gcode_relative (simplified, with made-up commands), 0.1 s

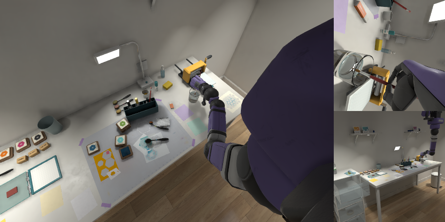R -385 -527 252, -74 -44 -51, 50 -87 2, 0, tips 18 38 104, 20 54 104, 7 34 78, -8 30 70, -18 31 62. Base. Head -122 58. Camera 163 -58 976, -28 -45 -85, -85 53 0

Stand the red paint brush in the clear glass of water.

G91 G1 X-0.3 Y-0.2 Z-6.4
